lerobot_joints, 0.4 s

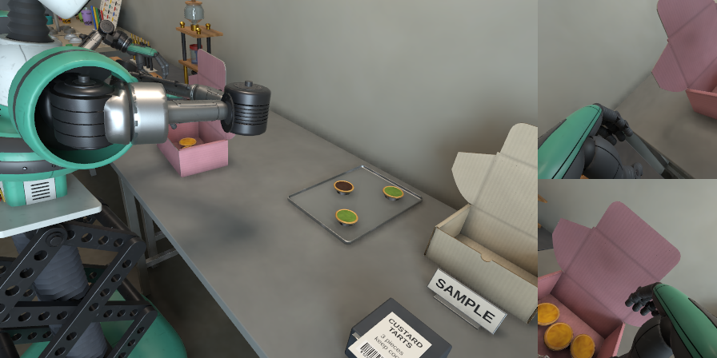R joints 92 20 -92 134 26 -114 105, 405 25 176, 36 -1 -93, 93 -7 36, 77, tips 15 1 124, 21 92 126, 4 92 125, -13 93 121, -28 94 107. L joints 25 47 18 93 82 -83 -35, 532 406 166, 17 -25 -95, -81 52 -28, 40, tips 14 -19 124, 21 -74 125, 4 -74 125, -13 -75 121, -28 -76 109. Torso joints 215. Base. Camera -129 -809 594, 62 57 -54, 71 -71 5
{"right_j1.pos": 92.4, "right_j2.pos": 20.0, "right_j3.pos": -91.9, "right_j4.pos": 134.1, "right_j5.pos": 26.4, "right_j6.pos": -113.8, "right_j7.pos": 104.8, "right_grip.pos": 80, "right_thumb_x.pos": 15.2, "right_thumb_y.pos": 0.8, "right_thumb_z.pos": 124.2, "right_index_x.pos": 20.8, "right_index_y.pos": 92.3, "right_index_z.pos": 125.6, "right_middle_x.pos": 3.6, "right_middle_y.pos": 92.3, "right_middle_z.pos": 124.9, "right_ring_x.pos": -13.0, "right_ring_y.pos": 92.7, "right_ring_z.pos": 121.3, "right_little_x.pos": -27.6, "right_little_y.pos": 94.2, "right_little_z.pos": 107.4, "left_j1.pos": 25.4, "left_j2.pos": 46.7, "left_j3.pos": 18.4, "left_j4.pos": 92.6, "left_j5.pos": 82.0, "left_j6.pos": -83.0, "left_j7.pos": -34.8, "left_grip.pos": 41, "left_thumb_x.pos": 14.5, "left_thumb_y.pos": -19.5, "left_thumb_z.pos": 124.4, "left_index_x.pos": 20.7, "left_index_y.pos": -74.1, "left_index_z.pos": 125.5, "left_middle_x.pos": 4.1, "left_middle_y.pos": -74.4, "left_middle_z.pos": 125.2, "left_ring_x.pos": -12.6, "left_ring_y.pos": -74.8, "left_ring_z.pos": 121.1, "left_little_x.pos": -27.6, "left_little_y.pos": -76.5, "left_little_z.pos": 109.1, "t1.pos": 215.4, "forward.pos": 0.0, "left.pos": 0.0, "turn_left.pos": 0.0}

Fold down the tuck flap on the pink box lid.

{"right_j1.pos": 92.4, "right_j2.pos": 20.0, "right_j3.pos": -91.9, "right_j4.pos": 134.1, "right_j5.pos": 26.4, "right_j6.pos": -113.7, "right_j7.pos": 104.8, "right_grip.pos": 80, "right_thumb_x.pos": 15.3, "right_thumb_y.pos": 0.5, "right_thumb_z.pos": 124.2, "right_index_x.pos": 20.7, "right_index_y.pos": 92.5, "right_index_z.pos": 125.5, "right_middle_x.pos": 3.7, "right_middle_y.pos": 92.5, "right_middle_z.pos": 124.9, "right_ring_x.pos": -12.9, "right_ring_y.pos": 92.9, "right_ring_z.pos": 121.3, "right_little_x.pos": -27.4, "right_little_y.pos": 94.5, "right_little_z.pos": 107.3, "left_j1.pos": 25.5, "left_j2.pos": 46.7, "left_j3.pos": 18.3, "left_j4.pos": 92.5, "left_j5.pos": 82.0, "left_j6.pos": -83.0, "left_j7.pos": -34.9, "left_grip.pos": 41, "left_thumb_x.pos": 14.6, "left_thumb_y.pos": -19.5, "left_thumb_z.pos": 124.4, "left_index_x.pos": 20.6, "left_index_y.pos": -74.4, "left_index_z.pos": 124.9, "left_middle_x.pos": 4.2, "left_middle_y.pos": -74.9, "left_middle_z.pos": 124.4, "left_ring_x.pos": -12.6, "left_ring_y.pos": -74.8, "left_ring_z.pos": 121.1, "left_little_x.pos": -27.6, "left_little_y.pos": -76.6, "left_little_z.pos": 109.1, "t1.pos": 215.5, "forward.pos": -87.5, "left.pos": 10.0, "turn_left.pos": -5.4}
